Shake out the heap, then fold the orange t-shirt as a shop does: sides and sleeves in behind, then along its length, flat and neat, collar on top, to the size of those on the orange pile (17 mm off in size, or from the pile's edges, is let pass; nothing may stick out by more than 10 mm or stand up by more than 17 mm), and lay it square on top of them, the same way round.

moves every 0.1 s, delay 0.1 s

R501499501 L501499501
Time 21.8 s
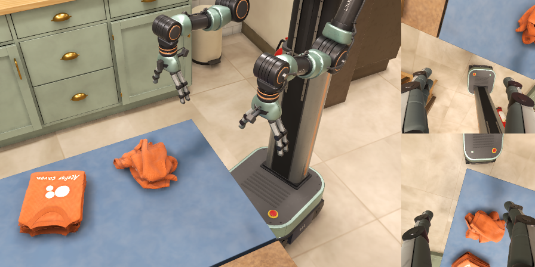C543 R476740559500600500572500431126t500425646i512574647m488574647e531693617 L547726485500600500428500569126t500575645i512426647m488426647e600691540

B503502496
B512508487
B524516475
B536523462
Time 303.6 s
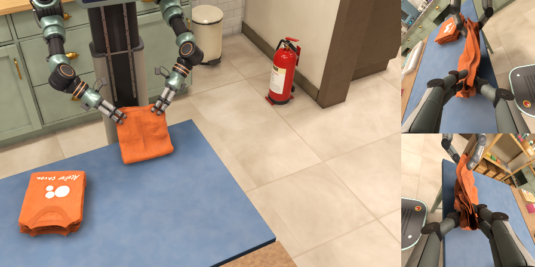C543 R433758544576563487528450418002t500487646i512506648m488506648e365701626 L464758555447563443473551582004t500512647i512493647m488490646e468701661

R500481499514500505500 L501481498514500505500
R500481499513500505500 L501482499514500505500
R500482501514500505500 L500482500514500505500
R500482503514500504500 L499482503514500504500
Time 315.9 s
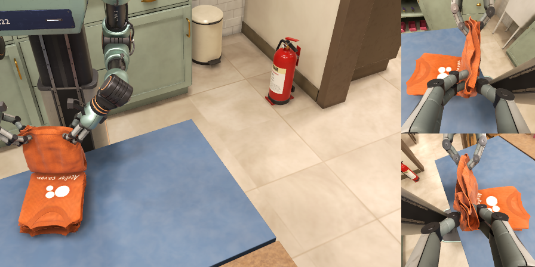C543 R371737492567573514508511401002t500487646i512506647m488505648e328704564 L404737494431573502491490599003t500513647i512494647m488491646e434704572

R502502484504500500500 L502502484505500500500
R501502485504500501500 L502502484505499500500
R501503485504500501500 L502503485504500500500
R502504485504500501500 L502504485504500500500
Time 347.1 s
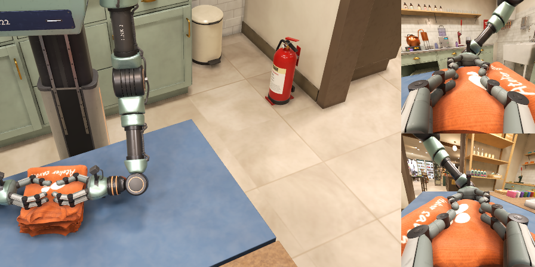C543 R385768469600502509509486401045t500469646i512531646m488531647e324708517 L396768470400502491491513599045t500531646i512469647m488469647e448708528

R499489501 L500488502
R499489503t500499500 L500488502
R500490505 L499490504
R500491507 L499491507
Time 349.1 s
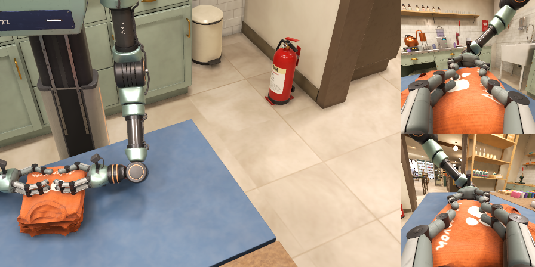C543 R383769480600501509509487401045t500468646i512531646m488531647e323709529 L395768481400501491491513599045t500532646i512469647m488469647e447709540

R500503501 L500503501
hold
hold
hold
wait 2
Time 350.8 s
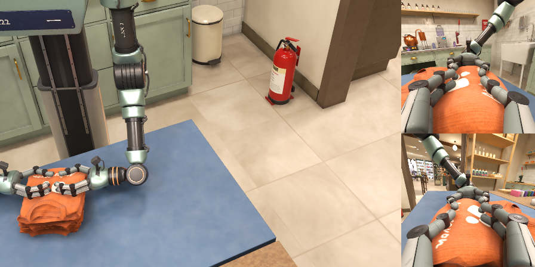C543 R383770480600502508508487401045t500468646i512531646m488531647e323709527 L395771481400502491491513599045t500532646i512469647m488470647e447709538

hold
hold
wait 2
R500496501t500491499i500508500m500509499 L500496501t500509499i500492500m500491499
R500492501t500480499i500517500m500520499 L500491501t500520499i500484500m500480499
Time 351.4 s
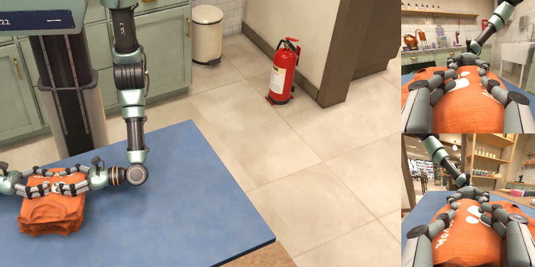C543 R384770480600502508508487401048t500467645i512532647m488532647e323709528 L395770481400502491491513599048t500533646i512468647m488468647e447709539

R499487502t500469498i500524500m500531498 L500486501t500531498i500477500m500468498
R499484502500499500500t500468498i500526500m500530499 L500483501t500528500i500473500m500467498
R500482501t500483500m500517500 L500482501500500500500t500516500m500482499
R500481501500500501500m500506501 L500481501500500498500i500489499m500495500
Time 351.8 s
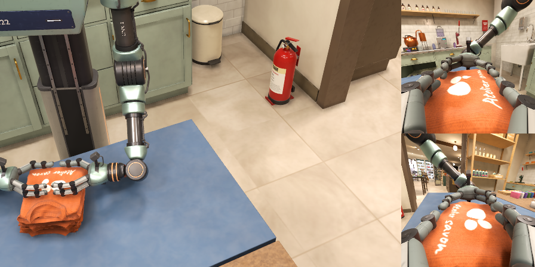C543 R383764480600502509509487401113t500433644i512560647m488565646e323710534 L395764481400502491491513599111t500565645i512440647m488434645e447710545

R499483500500501506500t500501501 L501483500501500494500m500502501
R497485499501501511500t500502501i500502500 L503485499503499490500
R496485497501501513500m500499500 L505485498503498488500t500499500
R495486495501502513500 L506486497503498487500
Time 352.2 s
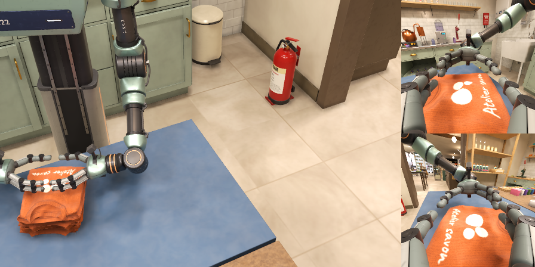C543 R382758480599515508510489401113t500434645i512564647m488565647e321709543 L396758480402515490492511599113t500566645i512436647m488436646e447709554

R494486493501502513500t500501500 L507487495503498487500
R493487493501502513500 L508488494503499487500
R493488493501501513500 L508488494503499487500
R494489494501501513500 L507488495503499487500
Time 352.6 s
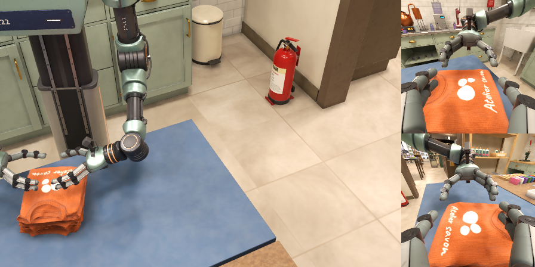C543 R379753476593535506509493401112t500435646i512564647m488564647e319708548 L400753478407536489492508599112t500565645i512436647m488436646e448708559

R495490494500501513500 L506489496503499488500
R495490495500500514500 L505489495503499487500
R496490495500500513500 L505490495503500487500
R496489495500500513500 L506490495503500487500
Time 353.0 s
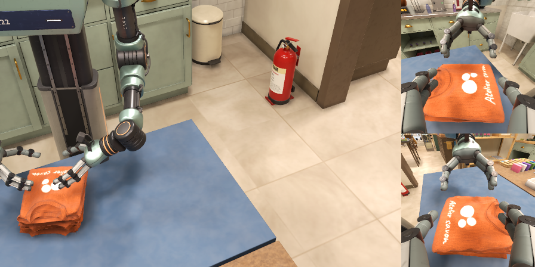C543 R377750474585553506510495401112t500435646i512564647m488564647e320708549 L402749475416553491492505600112t500565645i512436647m488436646e446708560

R496490494500501513500 L506490495503500487500
R495490494500501514500 L506491495503499487500
R495491494501500514500 L506491495502499487500
R495491494501500514500 L505491495502500487500
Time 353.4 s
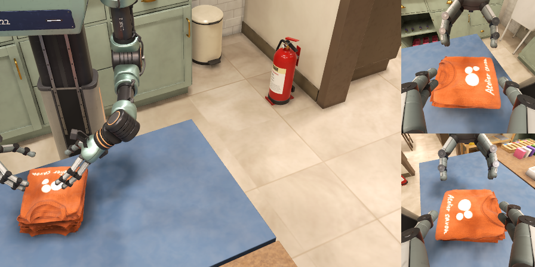C543 R375747471575566505509497400112t500435645i512564647m488564647e325709547 L405747473425566492491503600112t500565645i512436647m488436646e442708557

R495491493500500514500 L506491494503500486500
R496493494500500513500 L506492494503500487500
R497494495500500510500 L504494496502500489500
R498496497500500508500 L503496498502500492500
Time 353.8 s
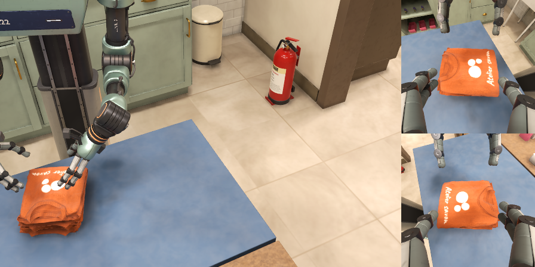C543 R373744468562579505509499400112t500435645i512564647m488564647e333709544 L407744471439579494492501600112t500565645i512436647m488436646e434708552

R498497499
hold
L500499501
hold
hold
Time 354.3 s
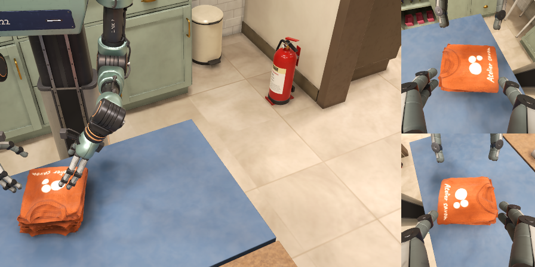C543 R372744468559581505510500400112t500435645i512564647m488564647e335709543 L408744471441581495492500600112t500565645i512436647m488436646e432708551

R501502501501500500500 L499502501
R503505502502501500500 L497505501501500500500
R504510503503501500500 L496510501502500500500
R504513503503500500500 L495513501503500501500
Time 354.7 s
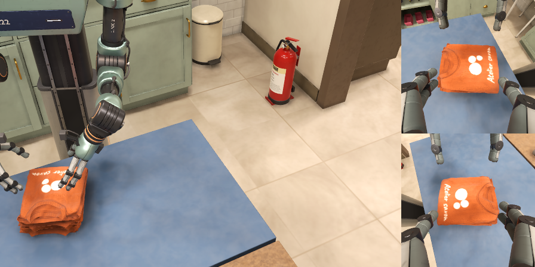C543 R373746468559581507509502400112t500435645i512564647m488564647e336709543 L407746470441581497492498600112t500565645i512436647m488436646e431708551

R504514502503500500500 L495514502503499501500
R504514502504500500500 L496514502503499501500
R504514503504500500500 L496515502504500500500
R503514503504500500500 L497515501504500500500
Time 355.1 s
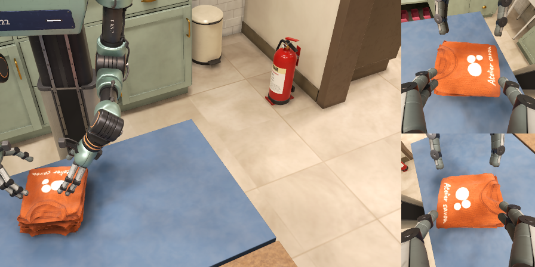C543 R375752469559580512509508401112t500435645i512564647m488564647e337709541 L405752471440580501491493599112t500565645i512436647m488436646e431708550

R502515501503501500500 L498514501503500501500
R501515501503501500500 L499515502503500501500
R500515501502500500500 L499514502
R500515501 L499514501
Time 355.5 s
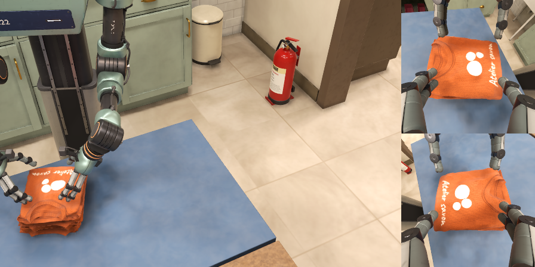C543 R376759469559580515508512401112t500435645i512564647m488564647e336709540 L404759471440580504491488599112t500565645i512436647m488436646e432708548

R500515501 L500515501500500500500
R500514501 L500514501
R500511501 L500512502
R500508501 L500509501
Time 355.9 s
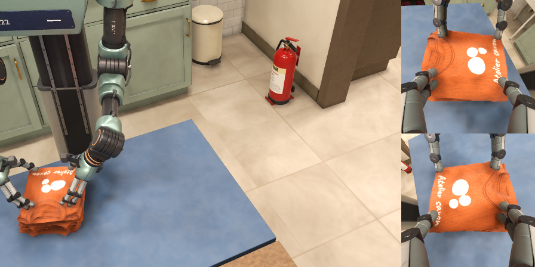C543 R376765469559579515509512401112t500435645i512564647m488564647e335709539 L404765471440580504491488599112t500565645i512436647m488436646e433709548

R499504500
R499501500 L501501500
R499499499 L501499498
R499499498 L502499497
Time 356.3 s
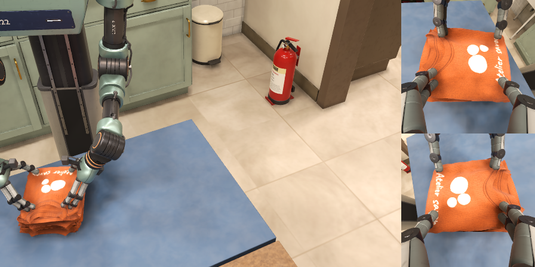C543 R375766469559580515509512401112t500435645i512564647m488564647e335709539 L405766471440580504491488599112t500565645i512436647m488436646e434709547

R499499497 L502499497
R499499497 L502499497
R499499498 L501499497
R498500498 L501499497
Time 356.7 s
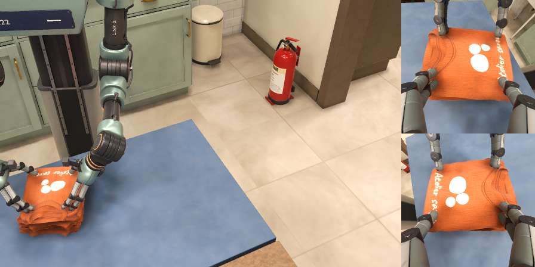C543 R375766467559580515509512401112t500435645i512564647m488564647e334709537 L405766469440580504491488599112t500565645i512436647m488436646e434709545

L501499498
R499499499 L501500499
R500499500 L500500500
hold
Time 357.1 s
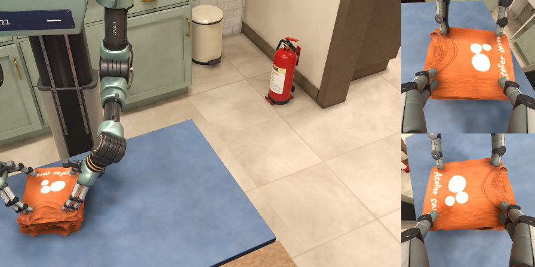C543 R375766466559580515509512401112t500435645i512564647m488564647e334709536 L406766468440580504491488599112t500565645i512436647m488436646e435709545

hold
R500495501 L500494501
R500490501 L500489501
R500484501 L500484501
R500480501 L500481502
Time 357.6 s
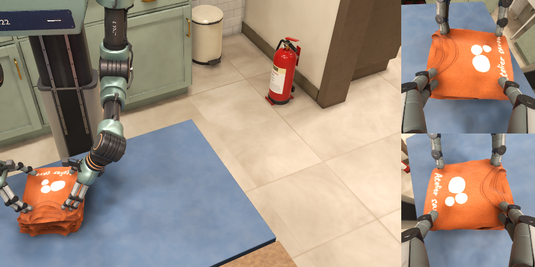C543 R375764467559580515509512401112t500435645i512564647m488564647e334709537 L406763468440580504491488599112t500565645i512436647m488436646e434709545

R500478501499500499500 L500478502499500501500
R499478501498500499500 L500477502498500501500
R498478502497500499500 L502478503497500500500
R497478502496500500500 L503478503496500499500
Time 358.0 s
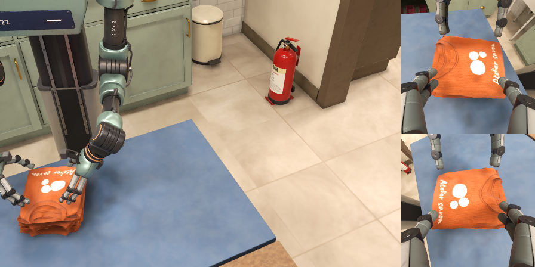C543 R374754467560579513508509401112t500435645i512564647m488564647e334709539 L406753469439579502491491599112t500565645i512436647m488436646e433709547

R496478503496500500500 L504478504496500500500
R495479503496500500500 L505479504496500500500
R494479504496500499500 L506479505496500500500
R494480504497500499500 L507480505497500500500
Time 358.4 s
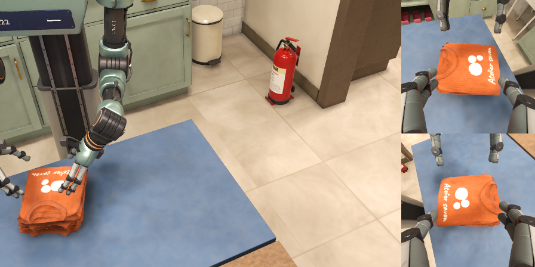C543 R373746467559580508508504400112t500435645i512564647m488564647e333709542 L408746470440580498491496600112t500565645i512436647m488436646e434709550

R494483503497500499500 L506483505497500500500
R496488503498500500500 L504488504
R498493502 L502494502499500500500
L501497501
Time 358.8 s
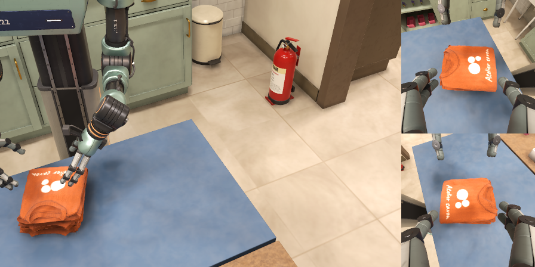C543 R370740468560580505508501400112t500435645i512564647m488564647e332709543 L410740471440580495491500600112t500565645i512436647m488436646e436709552

hold
hold
R501503501 L498502500
R503506500501500500500 L497506500501500500500
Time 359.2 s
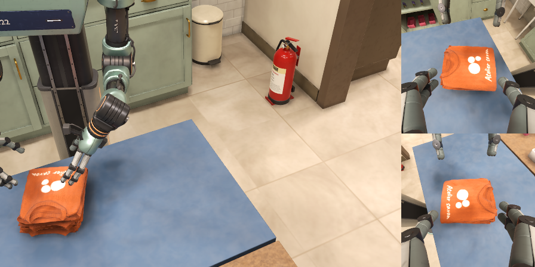C543 R371740468560580506508501400112t500435645i512564647m488564647e332709543 L410740471440580495491500600112t500565645i512436647m488436646e436709551

R505509499502500500500 L495510499502500500500
R506512497502500500500 L494513498503500501500
R506514498503500500500 L494514498503500501500
R506514498503500500500 L494514499503500501500
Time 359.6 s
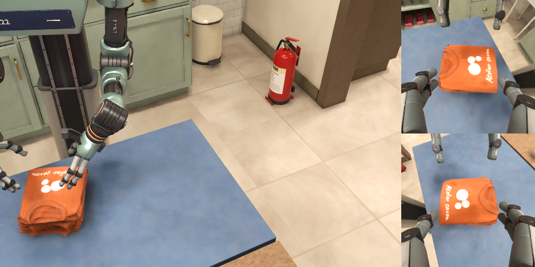C543 R373745467560580508508503400112t500435645i512564647m488564647e334709541 L408745470439579497491496600112t500565645i512436647m488436646e434709550

R505514499503500500500 L494515499503500500500
R504514499503500499500 L495515499503500500500
R503515499503500499500 L496514500503500501500
R503516499503500500500 L497515500503500501500
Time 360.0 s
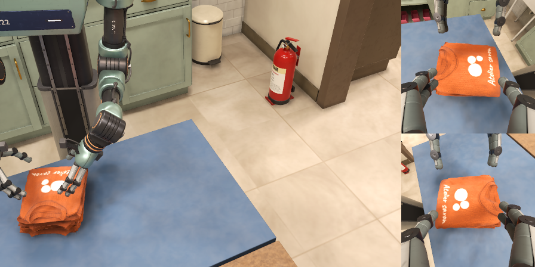C543 R375751466561579512509508401112t500435645i512564647m488564647e334709538 L406751469439579501491492599112t500565645i512436647m488436646e433709547

R502516500 L498516500
R502515501502500500500 L499516500502500500500
R500515501 L499515501
R500515501 L499515501
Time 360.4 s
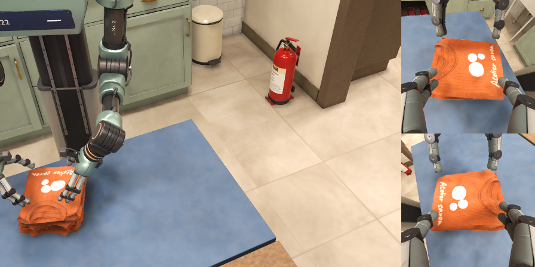C543 R376758466561578515509512401112t500435645i512564647m488564647e334709537 L405758469438578504491488599112t500565645i512436647m488436646e434709546

R500515501 L499515501
R500515501 L500514500
R500512501 L500512501
R500508500 L500509501
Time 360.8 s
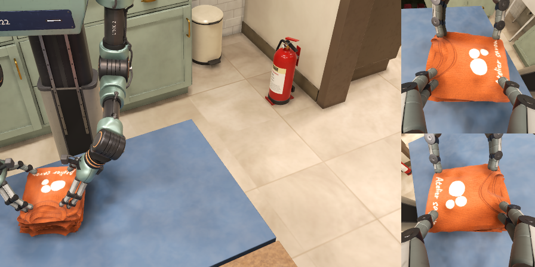C543 R375764466561578515509512401112t500435645i512564647m488564647e334709536 L404764469438578504491488599112t500565645i512436647m488436646e435709545

R500504500 L500504501
R500501499 L500501499
R499499499 L500499498
R499499498 L501499497
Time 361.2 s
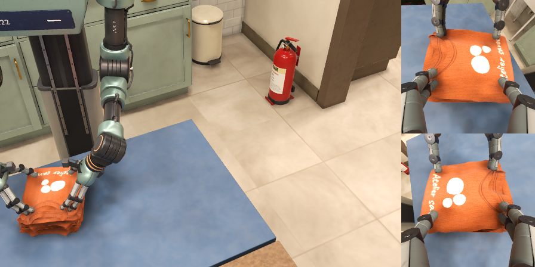C543 R376766465561578515509512401112t500435645i512564647m488564647e333709535 L404766469438578504491488599112t500565645i512436647m488436646e435709545

R500500497 L501499497
R500500497 L501499497
R500499497 L501499497
R499499498 L501500497
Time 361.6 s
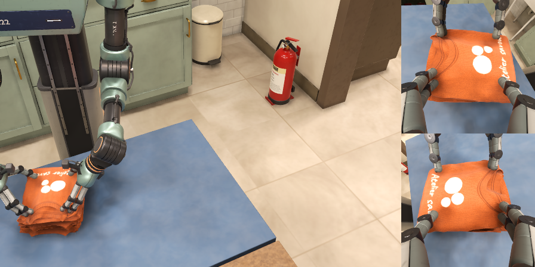C543 R375766464561578515509512401112t500435645i512564647m488564647e333709534 L405766467438578504491488599112t500565645i512436647m488436646e435709543

R499499498 L500500497
R499499497 L500499497
R500499497 L500499497
R500500498 L501499497
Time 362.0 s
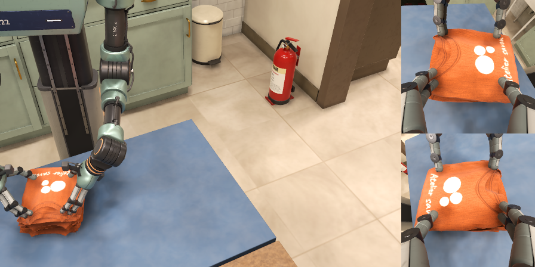C543 R375766463561578515509512401112t500435645i512564647m488564647e333709532 L405766465438578504491488599112t500565645i512436647m488436646e436709542

R500500499 L501499498
R500499499 L501499499
L500500500
hold
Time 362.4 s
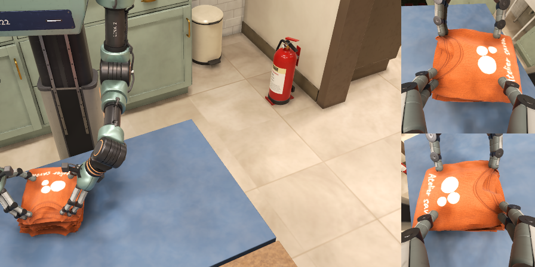C543 R375766462561578515509512401112t500435645i512564647m488564647e333709532 L405766464438578504491488599112t500565645i512436647m488436646e436709541

hold
L500499501
L500498501
R500496501 L500495501
R499491501 L500491501
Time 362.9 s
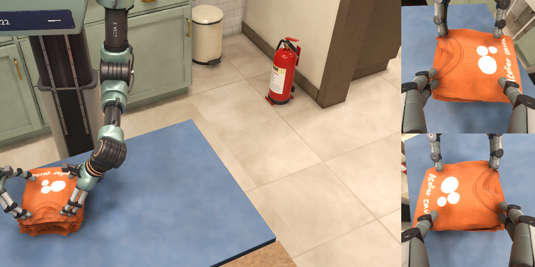C543 R375766462561578515509512401112t500435645i512564647m488564647e333709532 L405765464438578504491488599112t500565645i512436647m488436646e436709541

R499487499 L501487499
R499486497499500500500 L502485497499500501500
R498490491498500500500 L504490491498500500500
R497496484497500500500 L506496484497500500500
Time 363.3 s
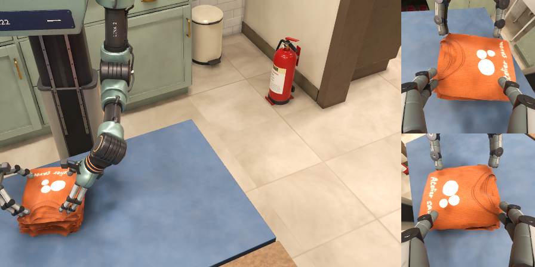C543 R375761460561578514509510401112t500435645i512564647m488564647e333709531 L406761462438578503491489599112t500565645i512436647m488436646e436709540

R496499480 L506500481
R496500480498500500500 L506500481498500500500
R497500480498500500500 L506500481498500500500
R496500482498500500500 L506499482498500500500
